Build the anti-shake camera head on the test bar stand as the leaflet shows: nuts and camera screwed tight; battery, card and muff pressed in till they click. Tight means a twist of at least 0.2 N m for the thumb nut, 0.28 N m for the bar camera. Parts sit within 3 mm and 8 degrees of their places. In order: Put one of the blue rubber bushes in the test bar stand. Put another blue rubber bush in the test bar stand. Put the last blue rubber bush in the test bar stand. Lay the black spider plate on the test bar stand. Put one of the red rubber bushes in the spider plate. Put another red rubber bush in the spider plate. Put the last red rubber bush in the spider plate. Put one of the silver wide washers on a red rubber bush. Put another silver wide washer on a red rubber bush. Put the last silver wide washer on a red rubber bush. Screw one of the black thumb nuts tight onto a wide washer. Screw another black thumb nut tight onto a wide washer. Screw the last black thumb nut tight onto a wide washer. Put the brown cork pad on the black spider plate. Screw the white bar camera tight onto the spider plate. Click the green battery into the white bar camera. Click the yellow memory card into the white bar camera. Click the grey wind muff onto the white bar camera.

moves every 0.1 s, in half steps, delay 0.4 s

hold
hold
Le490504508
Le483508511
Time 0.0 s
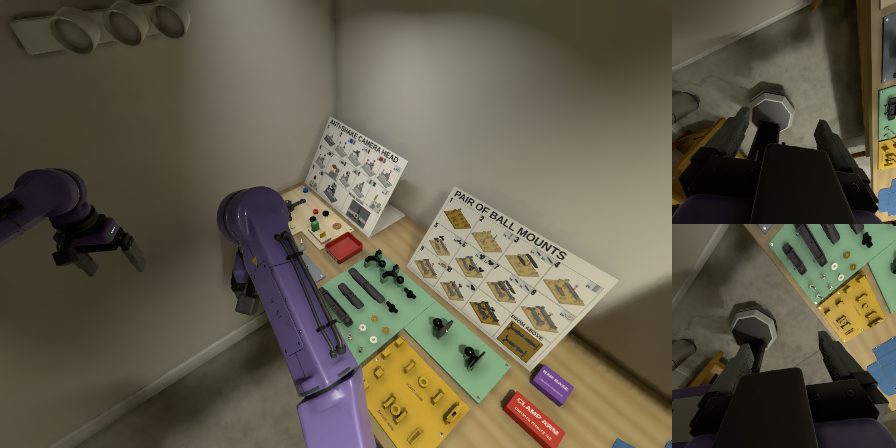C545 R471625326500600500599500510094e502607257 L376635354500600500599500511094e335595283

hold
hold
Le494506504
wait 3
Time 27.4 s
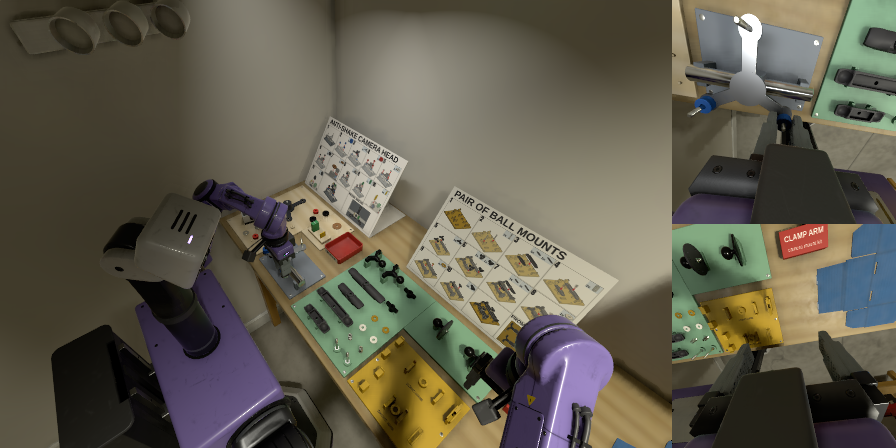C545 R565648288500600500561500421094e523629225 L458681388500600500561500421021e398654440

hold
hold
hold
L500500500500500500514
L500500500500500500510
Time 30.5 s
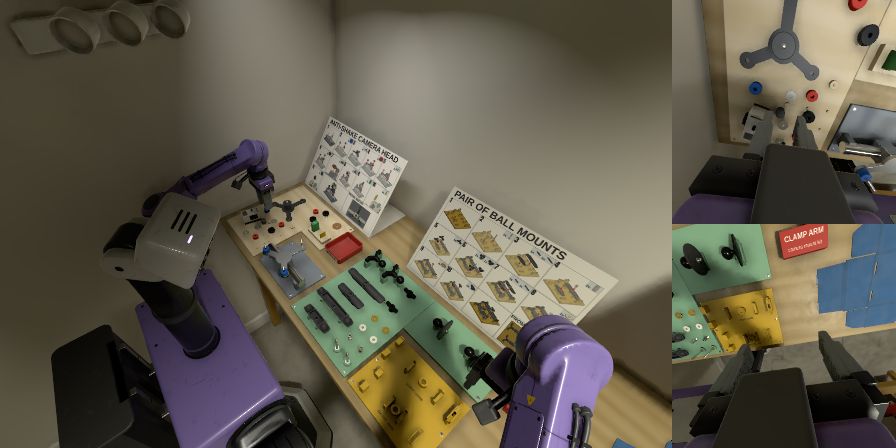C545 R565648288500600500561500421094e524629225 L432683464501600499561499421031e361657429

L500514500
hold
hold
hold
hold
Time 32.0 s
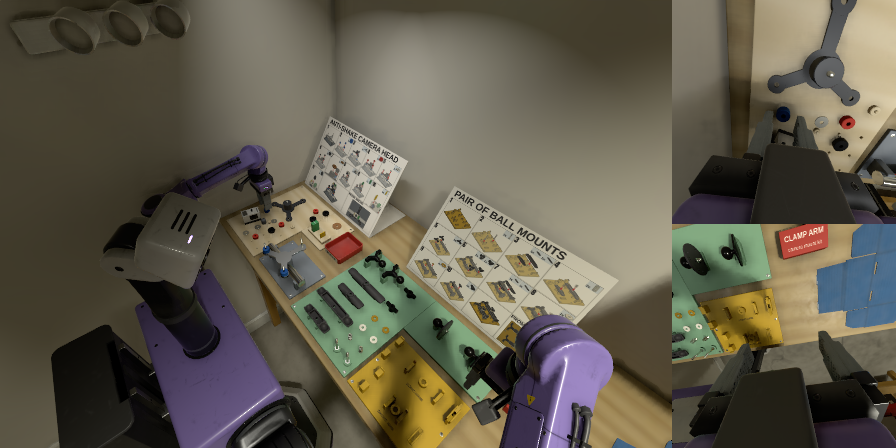C545 R565648288500600500561500421094e524629225 L428696475500600500561500421031e360658428

hold
L500500500
hold
L500500500500500502487
hold
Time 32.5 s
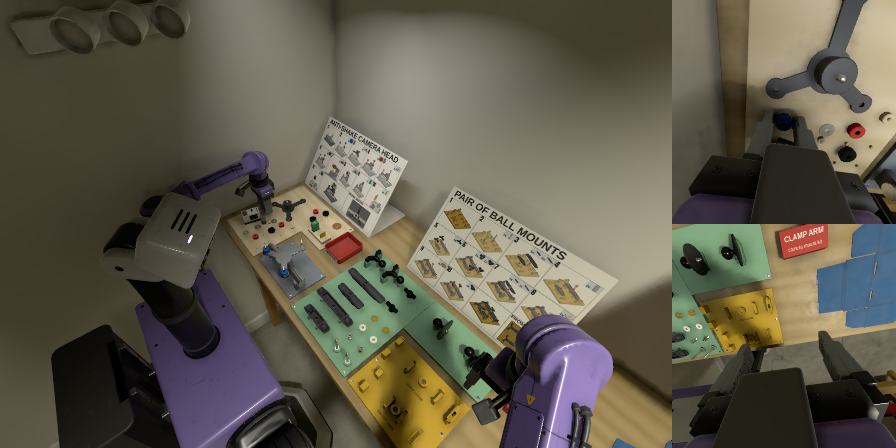C545 R565648288500600500561500421094e523629225 L427700475500600500561500421031e359659428

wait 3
L500500500500500500496
hold
hold
L506474490
L515450477
L534438448
L554444420
L569450401
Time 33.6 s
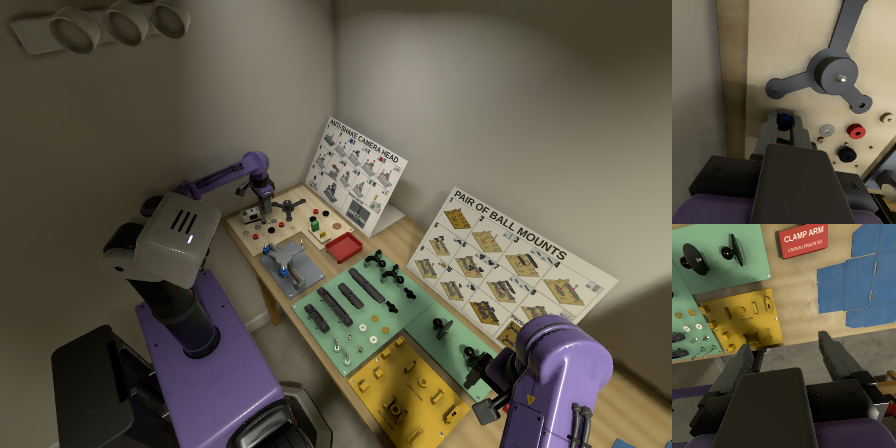C545 R565648288500600500561500421094e523629225 L428701475499600500561500421021e360659428

L573456395
L573458393e543496524
L573458391e551498528
L573458391
L573458391
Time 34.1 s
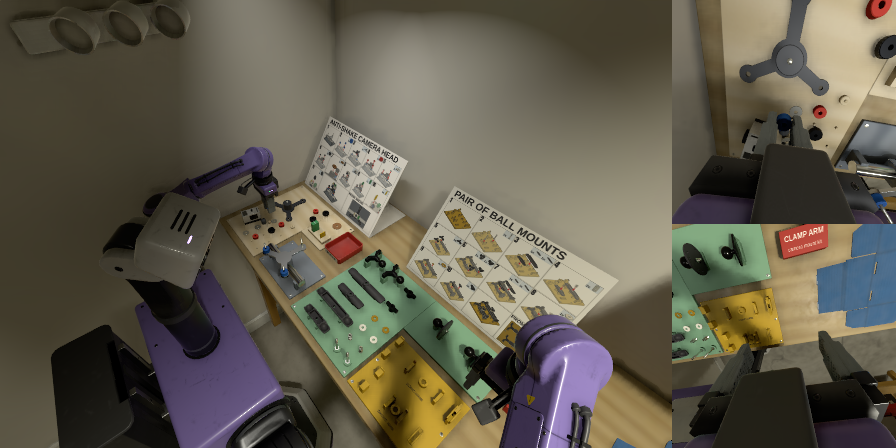C545 R565648288500600500561500421094e524629225 L435690464500600501561501421021e362658430

L575458391
L575458391
L573456391
L569460395e587468514
L556478415
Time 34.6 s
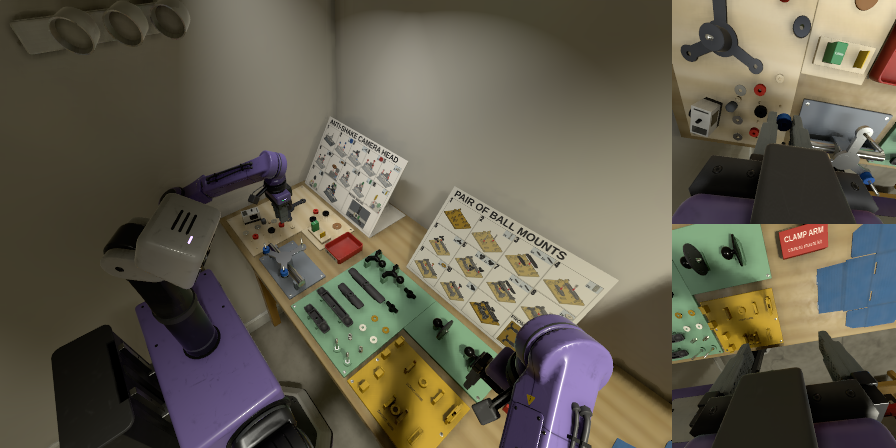C545 R565648288500600500561500421094e523629225 L453680438499600501561501421021e377655436

L541500440
L524508467
hold
hold
hold
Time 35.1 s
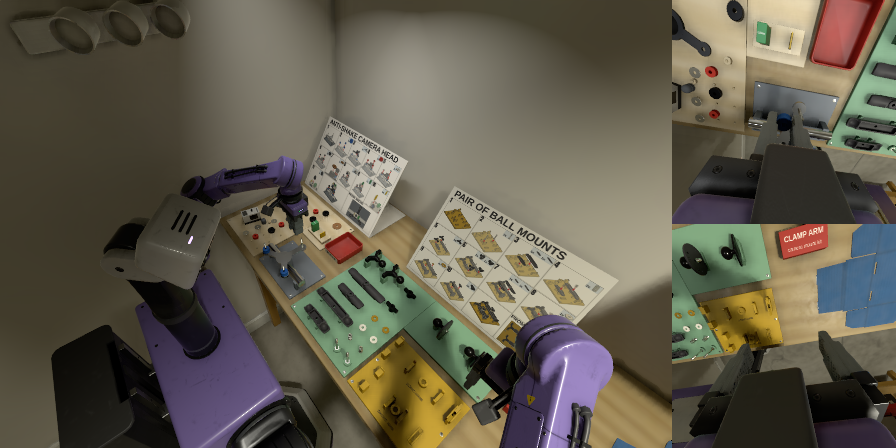C545 R565648288500600500561500421094e523629225 L467672417499600501561501421021e394649439

hold
L500504500
L500508500
L500512500
L498512500
L498514500
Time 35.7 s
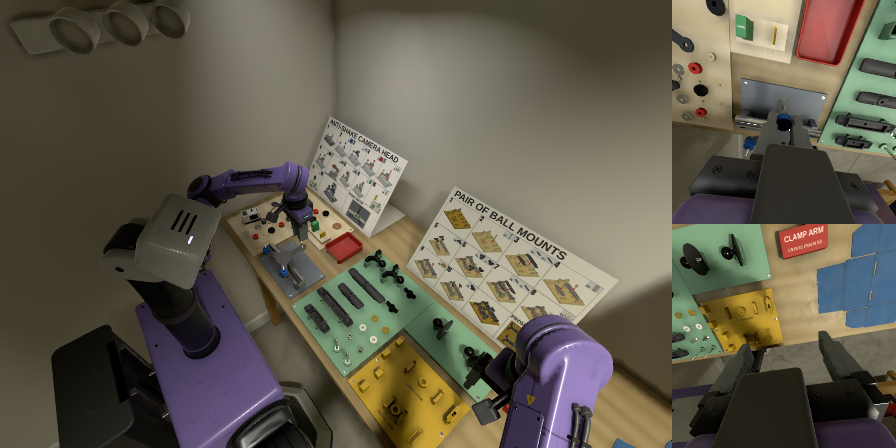C545 R565648288500600500561500421094e523629225 L469673414499600500561500421021e395649439

L500514500
L500514500
L500514500
L500514500500500498500
L500514500
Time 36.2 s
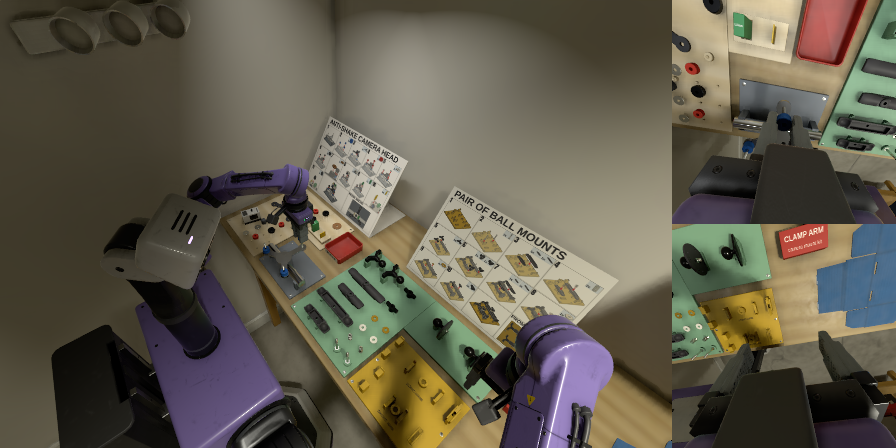C545 R565648288500600500561500421094e523629225 L469676414499600500561500421021e395650439

L500514500
L500514500
L500514500
L500516500
L500516500
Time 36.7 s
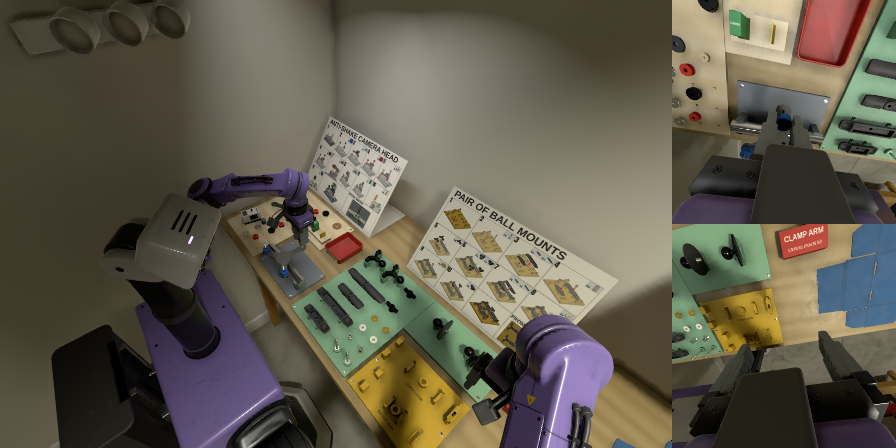C545 R565648288500600500561500421094e523629225 L469679414500600500561500421021e394652439

L500514500
L500514500
L500514500
L500514500
hold
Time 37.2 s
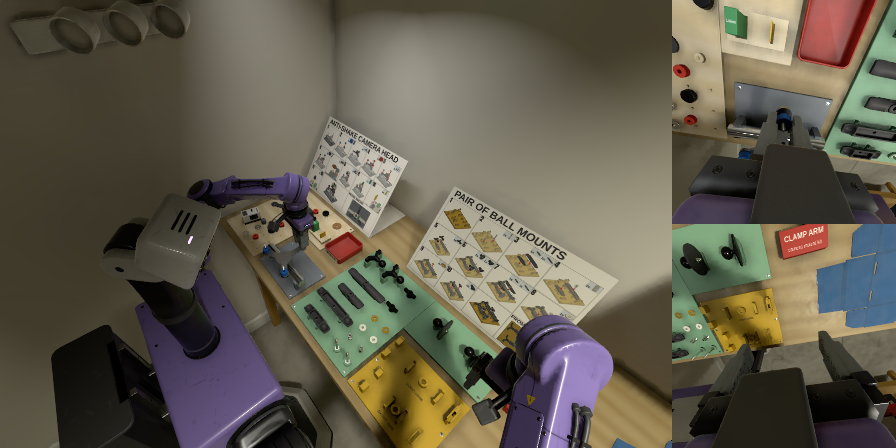C545 R565648288500600500561500421094e523629225 L469682414500600500561500421021e393653439

L500504500
hold
hold
L500502500500500500514
L500502500500500500510
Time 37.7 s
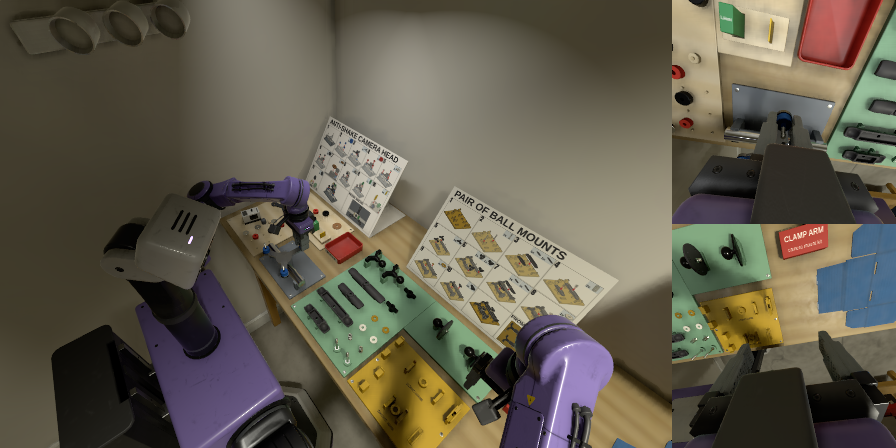C545 R565648288500600500561500421094e523629225 L469685414500600500561500421021e393655439

hold
hold
L498488500e504502500
L498462500
L498434506
L493412522
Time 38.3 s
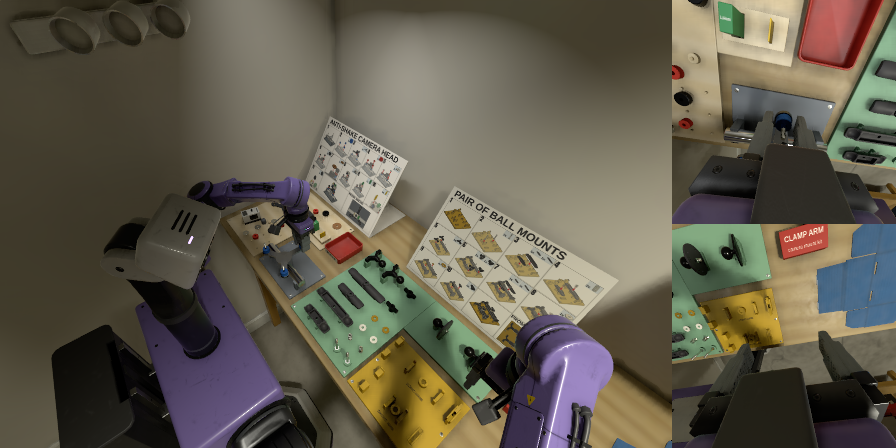C545 R565648288500600500561500421094e523630225 L469685414500600500561500421031e393655439

L486418545500500500517
L474450579
L465486604
L460514618
L460526620
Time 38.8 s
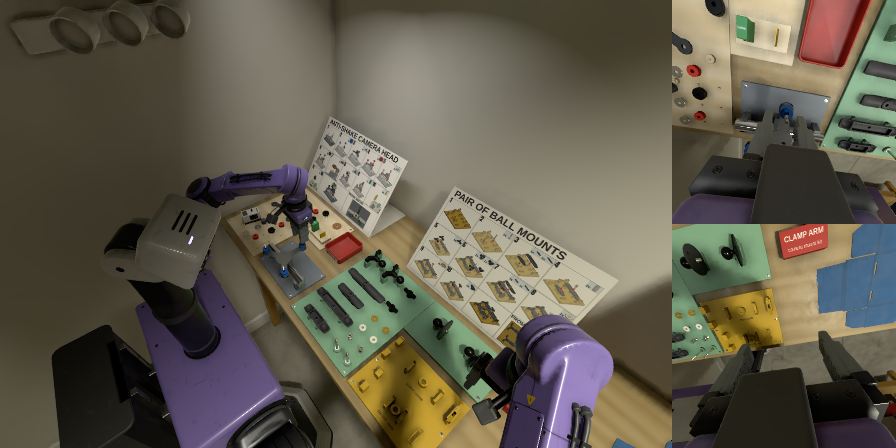C545 R565648288500600500561500421094e523630225 L468672417500600500561500421048e393649439

L460532620
L462532618
L460534620
L460534620e486524499
L460534620e492522500
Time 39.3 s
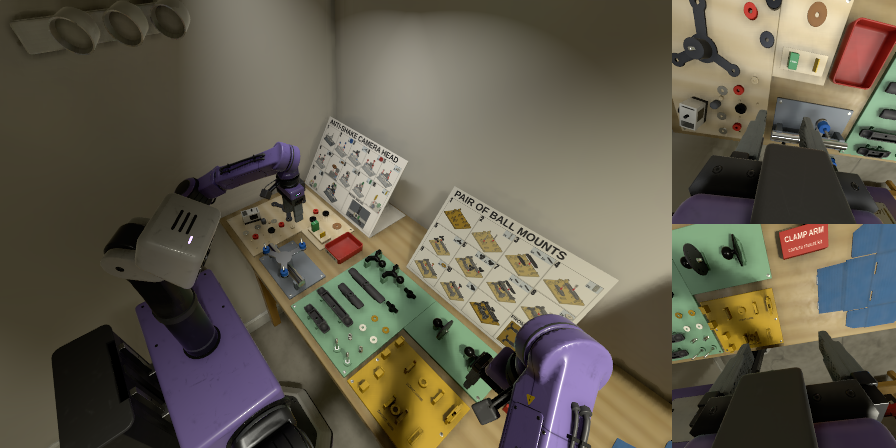C545 R565648288500600500561500421094e523630225 L461672439500600499561499421048e385650438

L463536616e500522502
L465542606e504524504
L472550587e504522502
L481554557
L491548530
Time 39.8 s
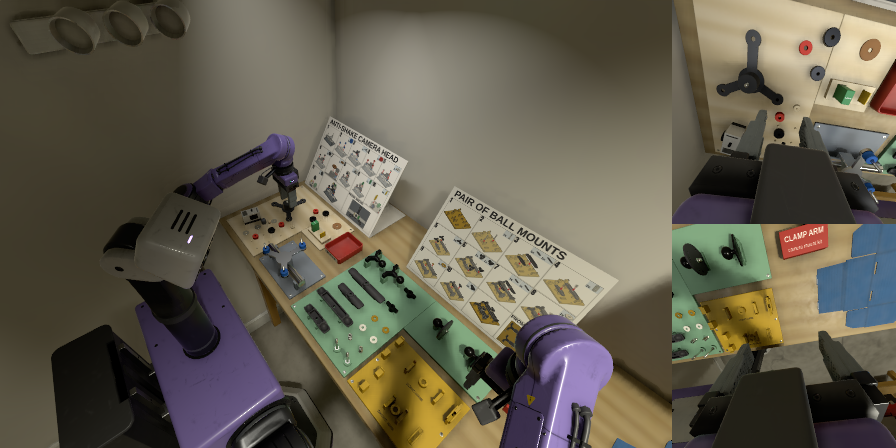C545 R565648288500600500561500421094e523629225 L453679464500600499561499421048e380655437

L498530510
hold
hold
L500500500
hold
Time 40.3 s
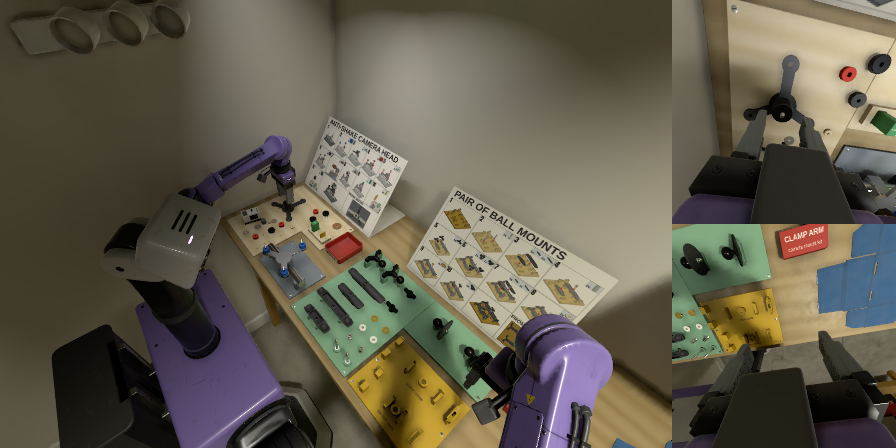C545 R565648288500600500561500421094e523630225 L448690479500600499561499421048e380660437

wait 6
L500514500
L498528500
L498540500
L498542502
L500536500
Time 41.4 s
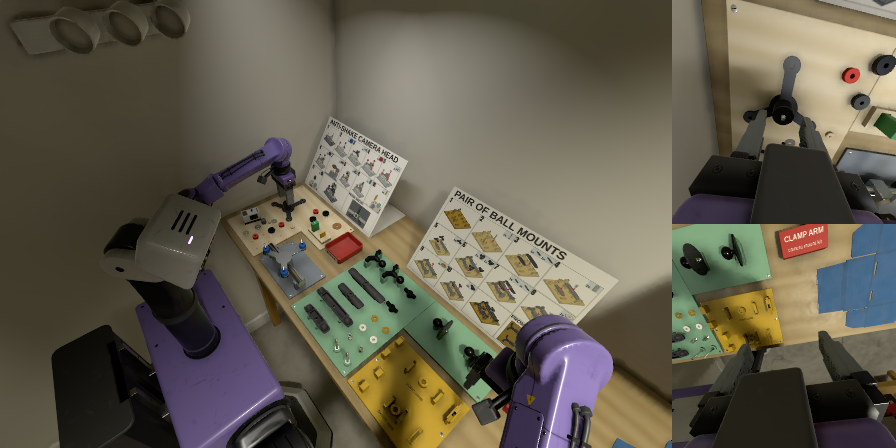C545 R565648288500600500561500421094e523630225 L448690479500600500561500421048e379660437

L500526500
hold
hold
hold
hold
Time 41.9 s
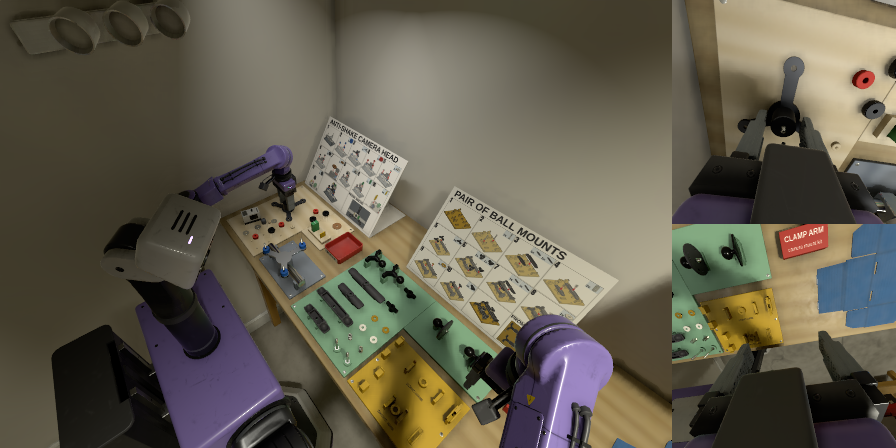C545 R565648288500600500561500421094e523630225 L448698479500600500561500421048e378661437

L500500500500500500479
hold
hold
hold
hold
L500500500500500500492
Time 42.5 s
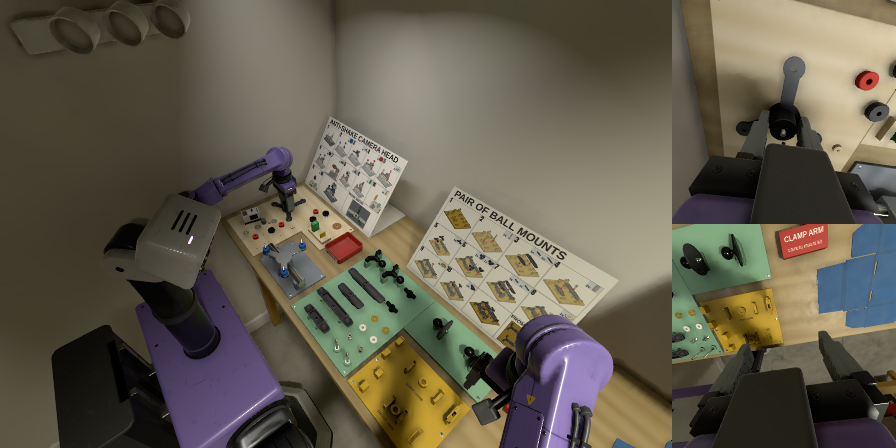C545 R565648288500600500561500421094e523630225 L448699479500600500561500421033e378662437

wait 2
L500474496
L500446490
L503418468
L505408440
L508416412
L509430394
L511444382
L512450378e496486498
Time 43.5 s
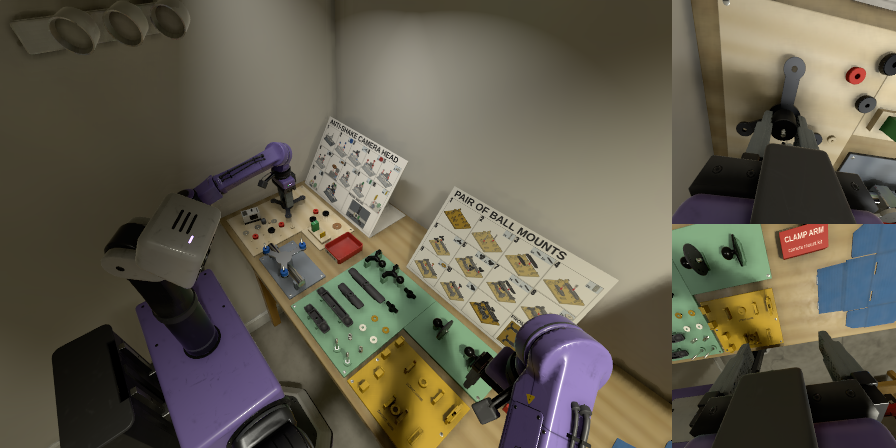C545 R565648288500600500561500421094e523630225 L448692477500600500561500421033e378660437

L512452378
L512454376
L512460374498502502500
L512468372
L512478370
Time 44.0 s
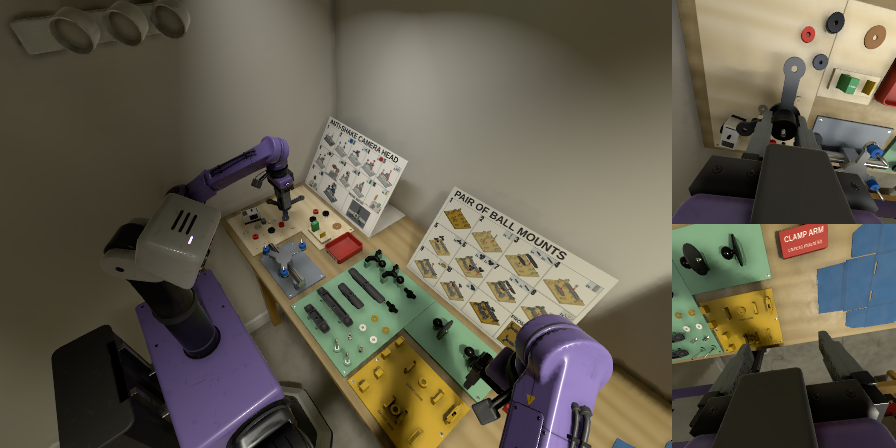C545 R565648288500600500561500421094e523629225 L450677456501600501561500421033e375655436

L512486370e528478505
L512492368e536480508
L512498374
L511512398
L507524432
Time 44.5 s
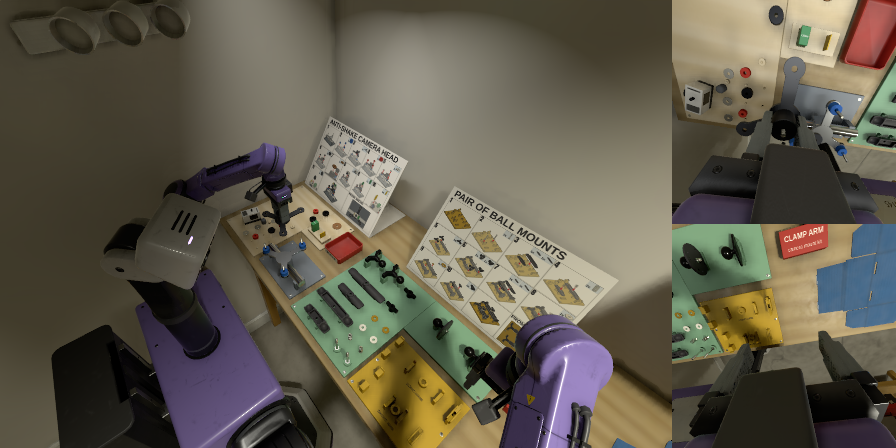C545 R565648288500600500561500421094e523629225 L453669429500600501560501420033e377650436

L504524464
hold
hold
hold
hold
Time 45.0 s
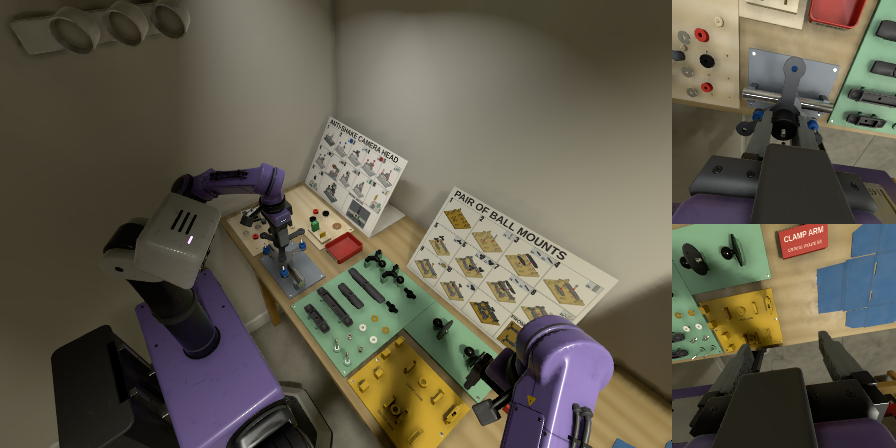C545 R565648288500600500561500421094e524629225 L455670405499600501560501420033e385647437

L500502500
L498506500
L498512500
L498514500
L500514500
L500512500
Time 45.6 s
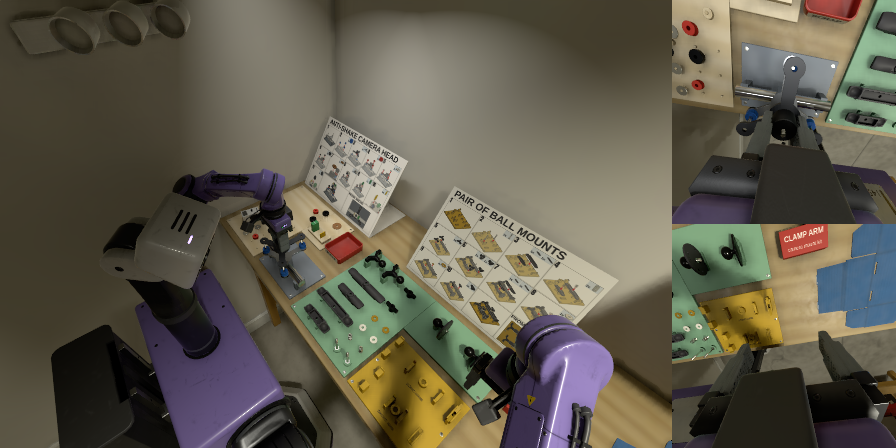C545 R565648288500600500561500421094e524629225 L455672403500600500560500420033e385647437

L500512498
L498514498
L498514500
L500514500
L500514500
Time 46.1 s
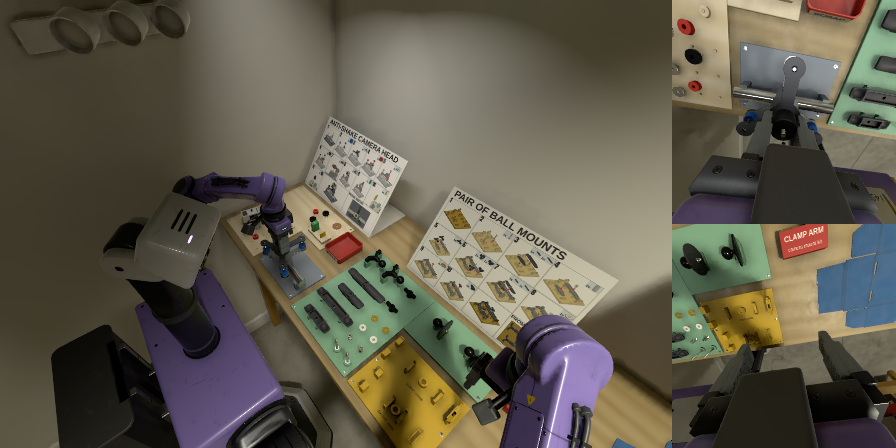C545 R565648288500600500561500421094e524629225 L455674404500600500560500420033e384648437

L500514500
L500512500
L500510500
hold
hold
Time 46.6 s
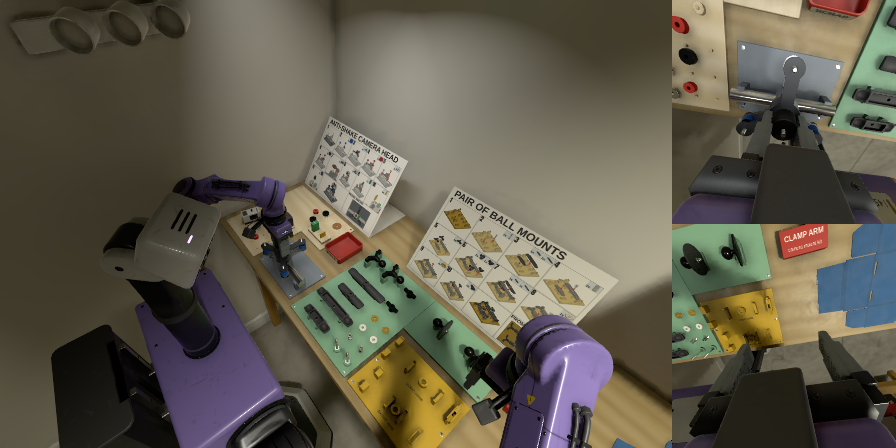C545 R565648288500600500561500421094e524629225 L455678403500600500560500420033e383650437

hold
L500500500500498500514
L500500500500498500510
hold
hold
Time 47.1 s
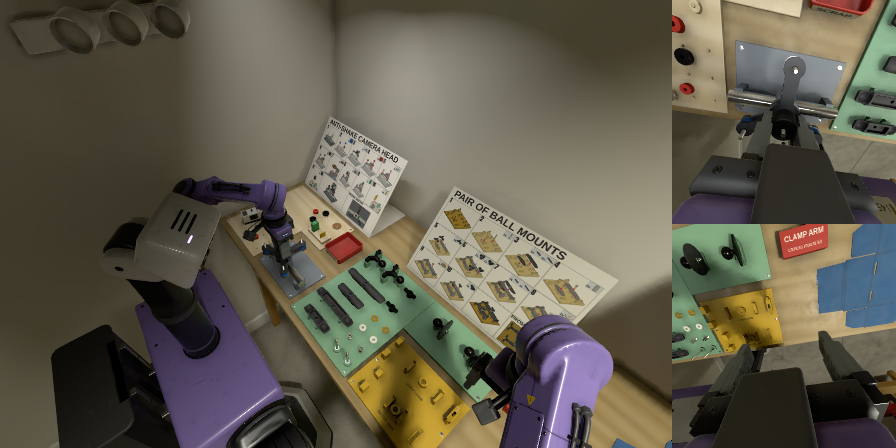C545 R565648288500600500561500421094e524629225 L455680403500600500560500420033e383650437

L500490500
L500464500e508488500
L494438506e506480498
L479426523500494500500
L458436546500488500489
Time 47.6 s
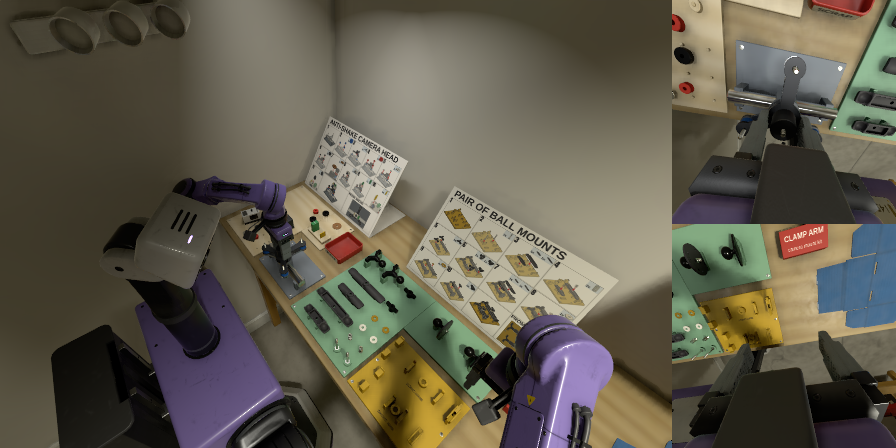C545 R565648288500600500561500421094e524629225 L455679403500600500561500421043e383650437

L437476571500480500500
L424518585500476500500
L420552590500474500500
L420566590500474502500
L420574588500476502500
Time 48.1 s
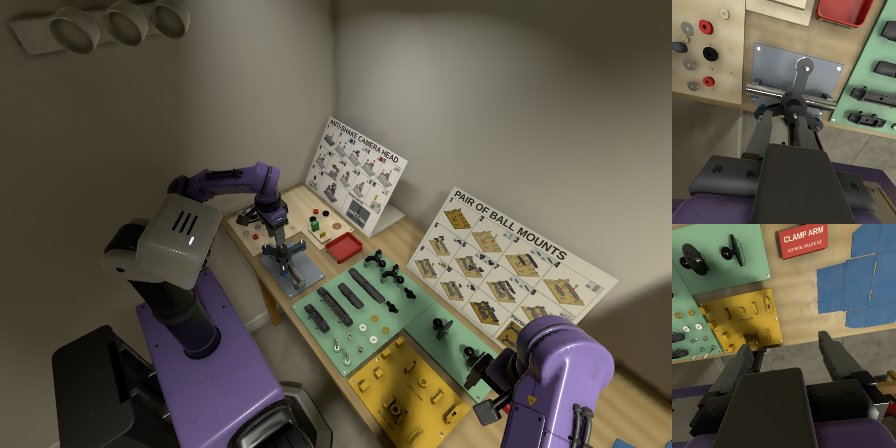C545 R565648288500600500561500421094e523629225 L451667408500600500564500423032e381647436

L422576586500476502500
L424578585502476502500
L432578575502478502500
L452576552e454524456
L473566529502492500500
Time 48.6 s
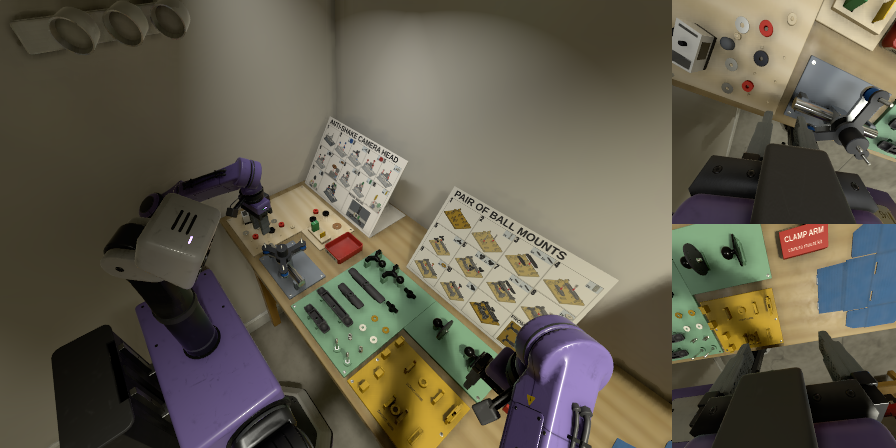C545 R565648288500600500561500421094e523630225 L434678427500600499577499437032e359657428

L489542512
hold
hold
L500502500
hold
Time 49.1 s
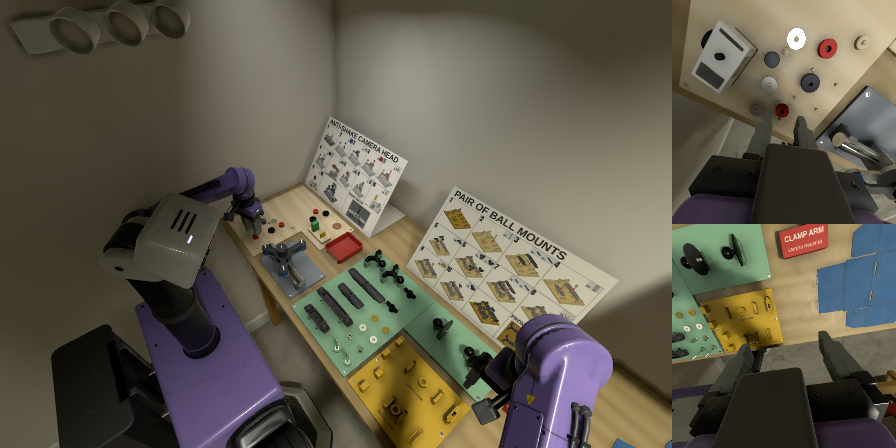C545 R565648288500600500561500421094e523629225 L423694439500600499584500446032e347664417

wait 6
L498516500
L498530500
L498534500
L500528500
L500516500
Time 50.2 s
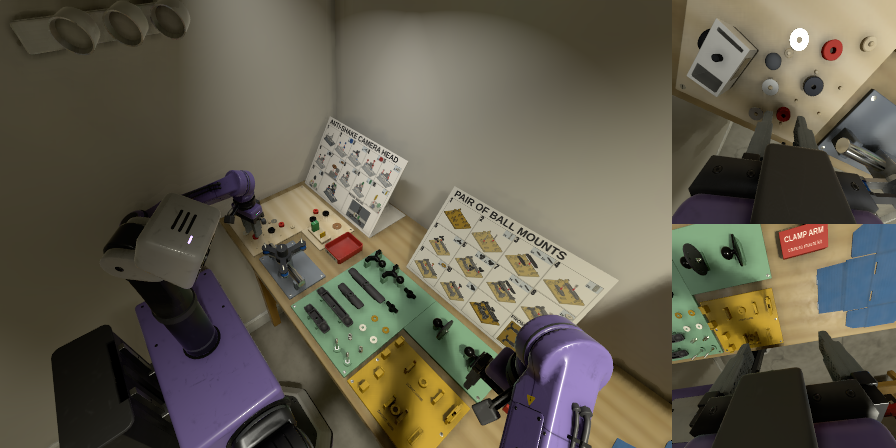C545 R565648288500600500561500421094e524629225 L423696440500600500584500446032e346665416

hold
hold
L500500500
hold
L500500500500500500486
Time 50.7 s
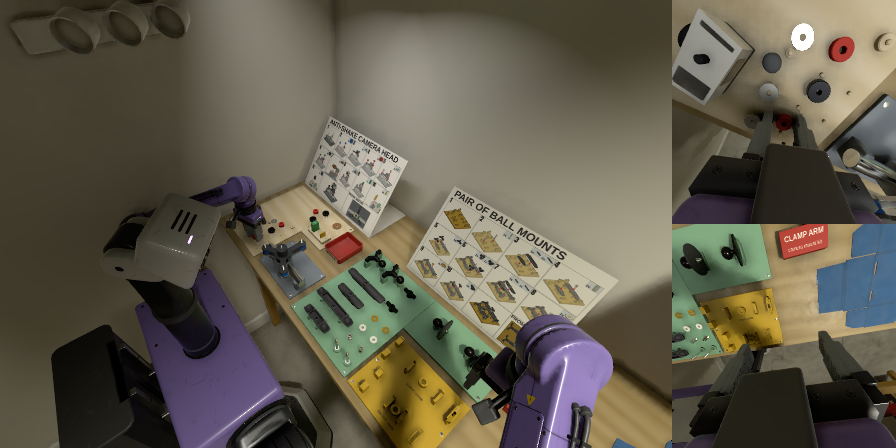C545 R565648288500600500561500421094e524629225 L423701440500600500584500446032e345666415

hold
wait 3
L500500500500500500496
hold
hold
L504472494500502500500
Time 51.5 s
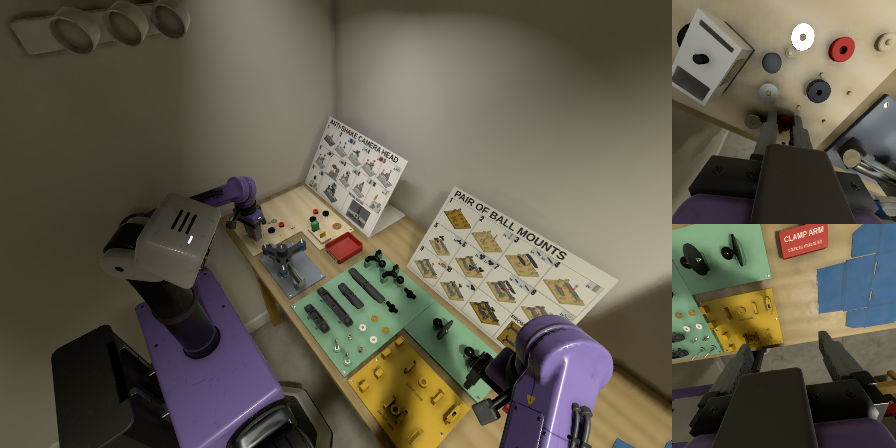C545 R565648288500600500561500421094e524629225 L423701440500600500584500446021e345666415

L511442482500506500500
L526418457500514500500
L539412432500522502500
L550410416500528502500
L554412408498532502500
L556416407498532500500
L556426407498532500500
L548456420498528500500
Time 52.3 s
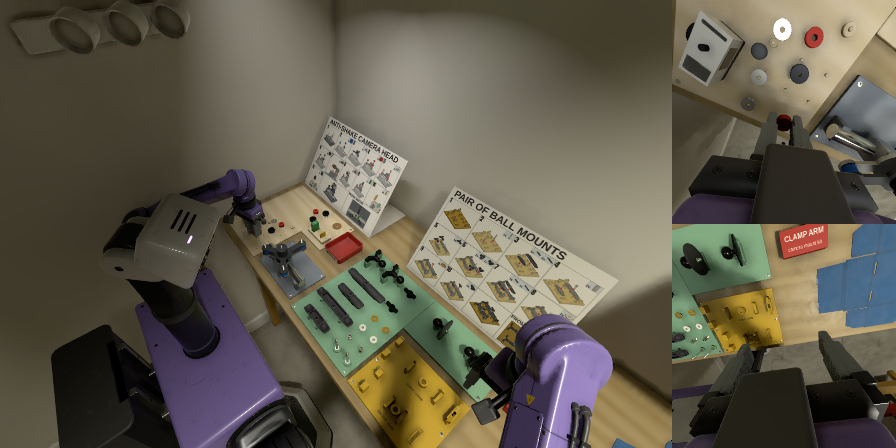C545 R565648288500600500561500421094e524629225 L428688432500600501579500439021e351661421

L535488438498522500500
L520506463
hold
hold
hold
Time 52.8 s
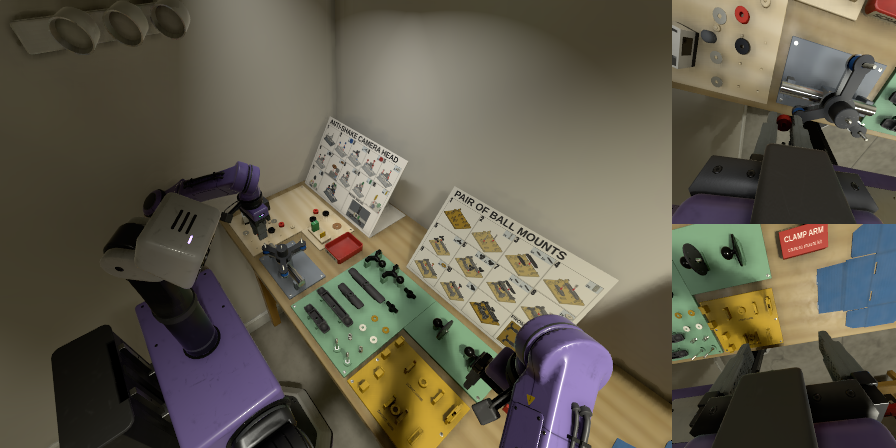C545 R565648288500600500561500421094e524629225 L439673413500600500564501423021e366653431

hold
hold
L500506500
L500510500
L500514500
L500514500
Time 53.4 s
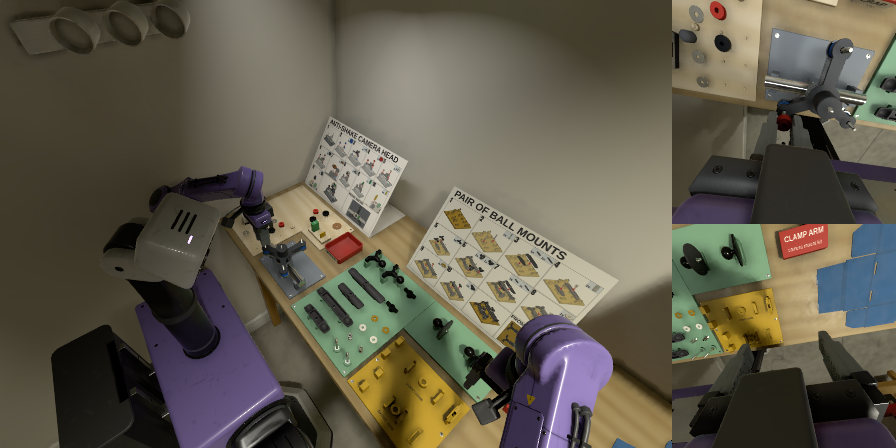C545 R565648288500600500561500421094e524629225 L441674410500600500561500421021e367653432

L500514498
L500514500
L500514500
L500514500
L500514500
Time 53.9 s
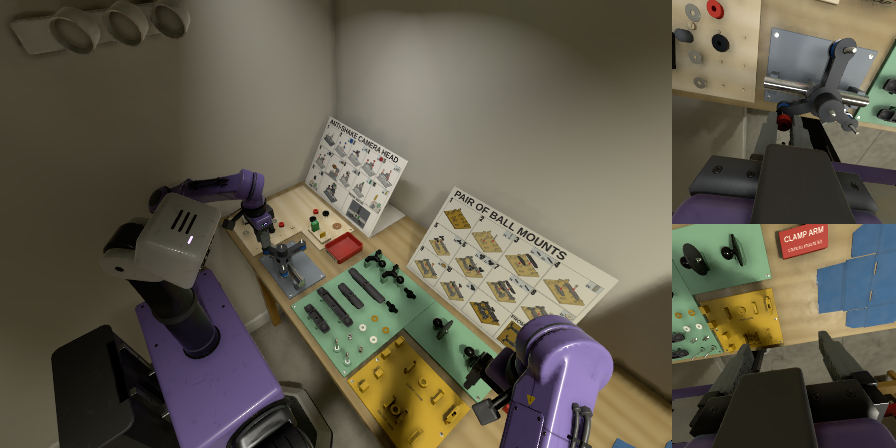C545 R565648288500600500561500421094e523629225 L441676410500600500561500421021e366653432

L500514500
L500512500
L500508500
hold
hold
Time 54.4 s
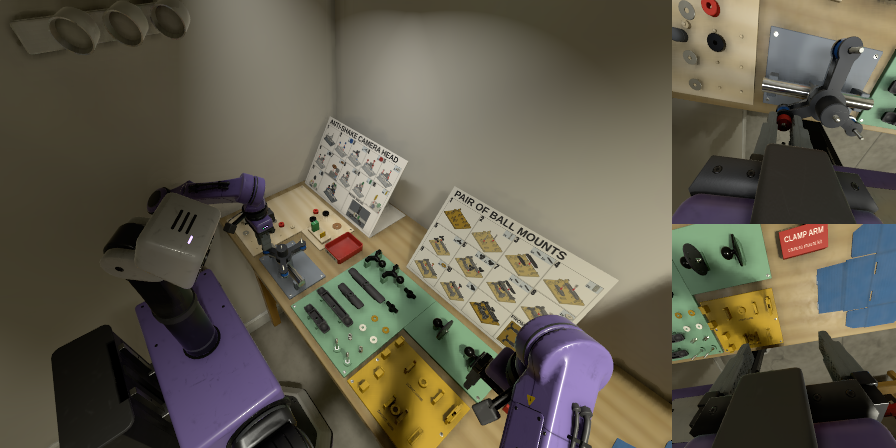C545 R565648288500600500561500421094e524629225 L441680410500600500561500421021e365654431

L500500500500500500514
L500500500500500500510
hold
L500482502
L500456506500502500500
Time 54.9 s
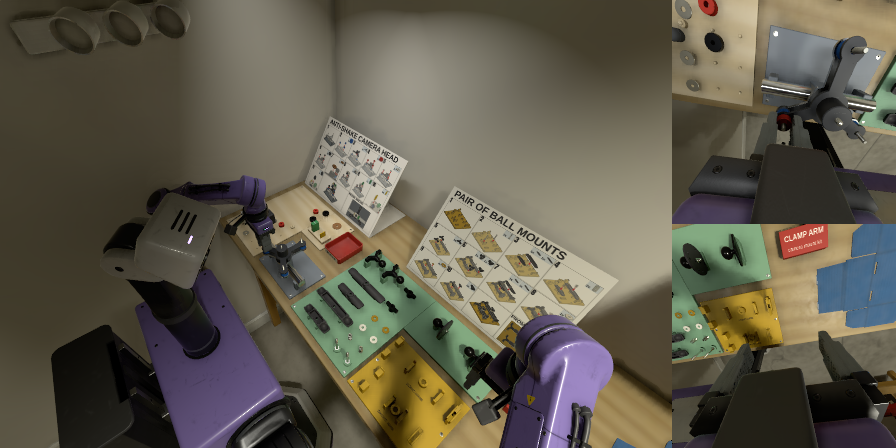C545 R565648288500600500561500421094e524629225 L441681410500600500561500421034e365655431

L503450532502512500500
L507466568502528500500
L509500601500540500500
L509532617500546500500
L508554621500546500500
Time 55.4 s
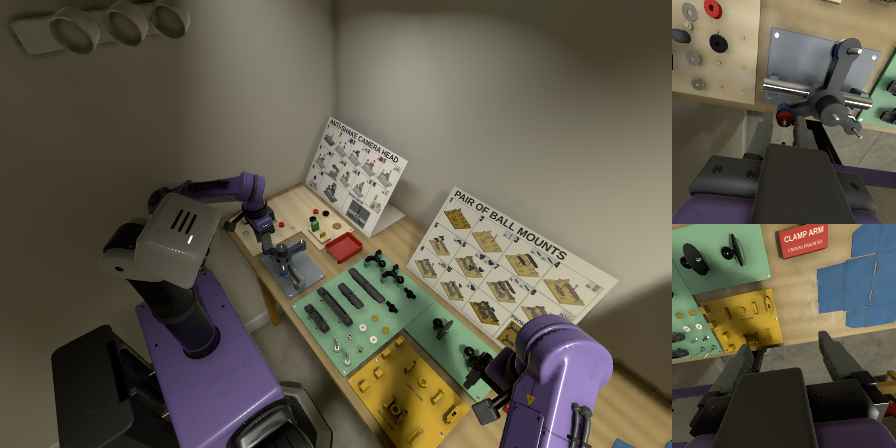C545 R565648288500600500561500421094e524629225 L441676411500600500561500420031e365654431

L509564619502546500500
L511566619502546500500
L511568619502546500500
L509566603502540500500
L504562576502530498500
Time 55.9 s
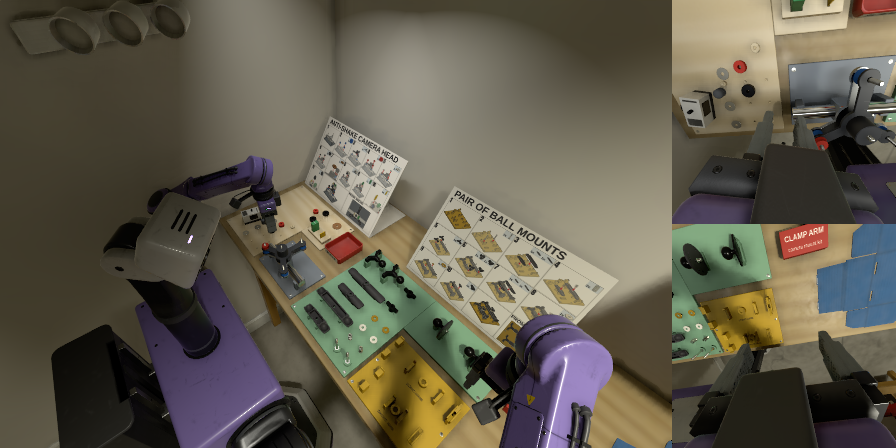C545 R565648288500600500561500421094e523629225 L443681435500600499532499405031e365656431

L502546544504518498500
L501526520
hold
hold
L500502500500500500500
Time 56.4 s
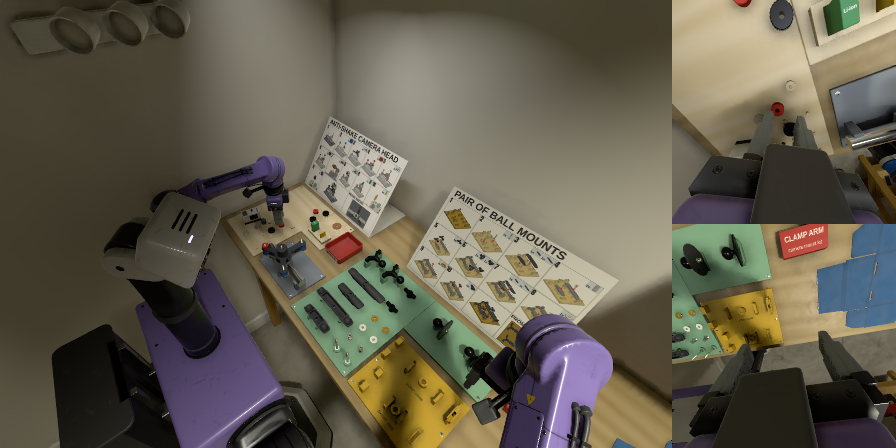C545 R565648288500600500561500421094e523630225 L445693453500600499507499400031e366657432

hold
hold
hold
hold
hold
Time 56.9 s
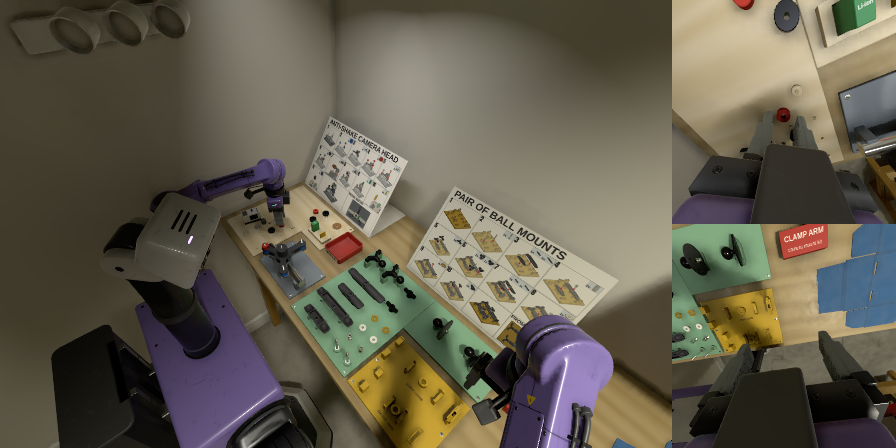C545 R565648288500600500561500421094e523629225 L445695455500600500504500400031e366658432

hold
L498514500
L498530500
L498536500
L498530500
L500516500
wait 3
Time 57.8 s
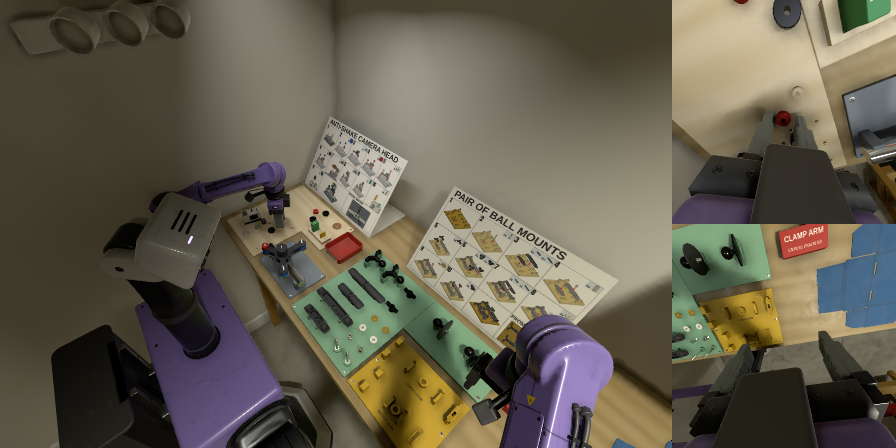C545 R565648288500600500561500421094e524629225 L445699455500600500505500400031e365658431

L500500500500500500487
hold
hold
hold
L500500500500500500497
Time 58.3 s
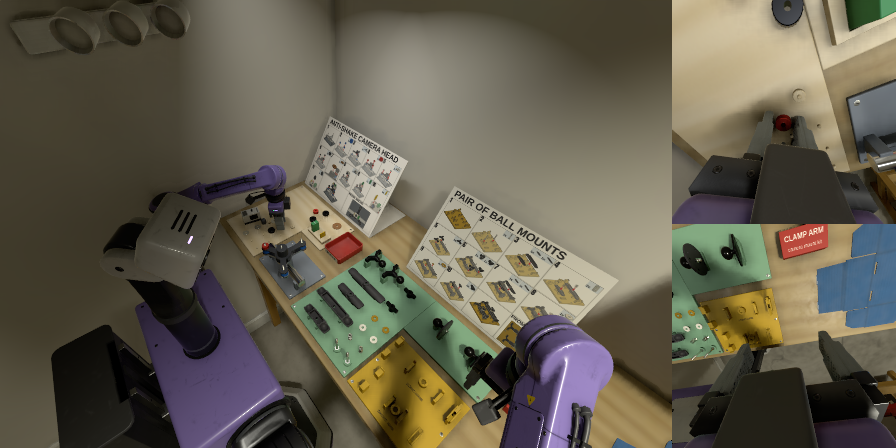C545 R565648288500600500561500421094e524629225 L445701455500600500504500400020e365658431

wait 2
L500472492500498500500
L503446478500496500500
L510426448500488500500
L518424419500478500500
L521426397500472500500
L523428387498470500500e531488515
L521432385498470502500e537484516
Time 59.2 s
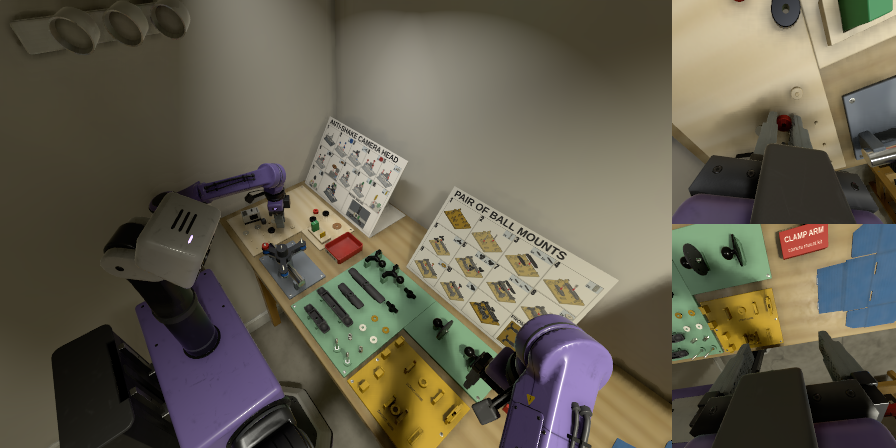C545 R565648288500600500561500421094e524629225 L445697454500600500505500400021e365658431

L521432385498470502500
L523432385498470500500
L523432383498470500500
L524446379498468500500
L524464375498468500500
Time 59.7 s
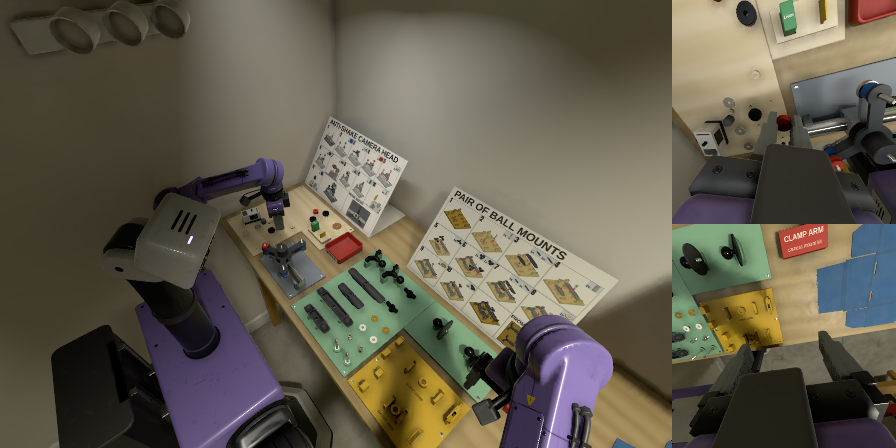C545 R565648288500600500561500421094e523629225 L449680431500600501526501403021e372654434

L524488371498466500500e570456507
L524508373498468500500e574462505
L521526399498474500500e564478505
L513536429498482500500e544492504
L508530462
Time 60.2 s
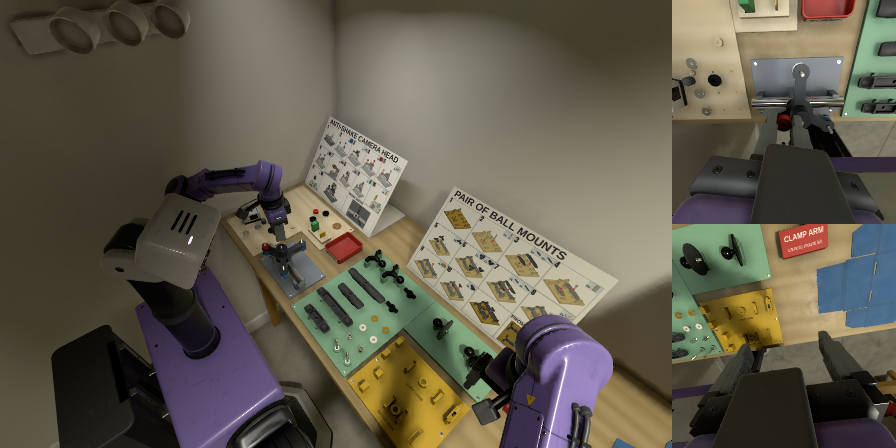C545 R565648288500600500561500421094e523629225 L454669408500600501545501411021e381645436

hold
L500504496498498500500
hold
hold
hold
